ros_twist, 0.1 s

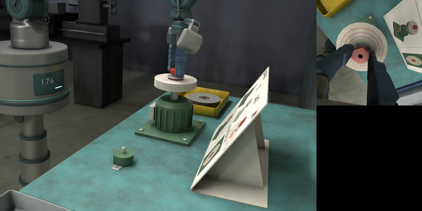R 702 148 223, 1 1 -100, 87 -50 0, 43. Camera 1328 -778 489, -57 75 -33, 78 62 5

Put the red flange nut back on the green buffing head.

twist: {linear: {x: -0.006, y: -0.014, z: -0.001}, angular: {x: 0.00, y: 0.01, z: -0.60}}
gripper: {position: 0.033}
